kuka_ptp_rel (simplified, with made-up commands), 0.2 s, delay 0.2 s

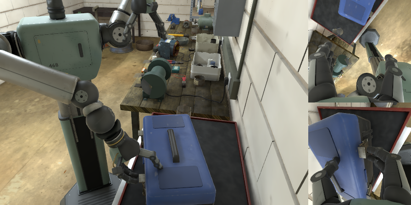R joints 105 -1 -118 73 -39 16 -73, 624 156 1123, 17 42 -89, -34 -82 -45, 69, tips 0 -60 144, 23 26 146, 0 27 146, -23 48 147. L joints 17 146 28 126 -80 71 -131, 290 291 1455, 0 0 -100, 0 -100 0, 126, tips 0 76 145, 23 -74 147, 0 -74 147, -23 -74 147. Torso joints 894. Camera 1087 12 1687, -79 31 -53, 37 93 0

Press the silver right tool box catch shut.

R: PTP_REL {A1 -0.02, A2 -0.23, A3 0.57, A4 1.22, A5 -0.34, A6 -1.54, A7 1.56}
R: GRIP(82.7)
R: SET_thumb({thumb_x 0.0, thumb_y -1.6, thumb_z -0.1})
R: SET_index({index_x 0.0, index_y 11.1, index_z 1.0})
R: SET_middle({middle_x 0.0, middle_y 10.5, middle_z 1.0})
R: SET_ring({ring_x 0.0, ring_y 3.0, ring_z 0.0})
L: PTP_REL {A1 -0.09, A2 0.03, A3 0.09, A4 -0.02, A5 0.07, A6 0.00, A7 0.12}
